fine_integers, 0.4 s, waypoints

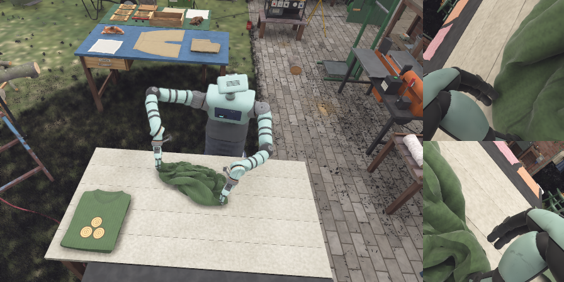R 630 -344 92, 9 2 -100, 98 18 9, 45, tips 12 11 105, 18 68 105, 3 68 105. L 742 80 31, 1 0 -100, -94 34 -1, 52, tips 13 -7 105, 18 -72 105, 4 -72 105. Base. Camera 1564 105 1372, -68 -10 -73, -19 98 4
63000,-34399,9225,19726,23733,1069,4476,1249,1065,10457,1796,6789,10541,344,6812,10540,74228,8019,3051,-17980,25682,-81,5206,1277,-721,10455,1763,-7156,10527,368,-7219,10520,0,0,0

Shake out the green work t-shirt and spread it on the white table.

63021,-34411,9196,19727,23735,1063,4488,1310,1076,10454,1789,6842,10542,348,6820,10536,74232,7991,2177,-17981,25684,-81,5235,1299,-650,10454,1759,-7176,10527,364,-7199,10517,-3,0,0
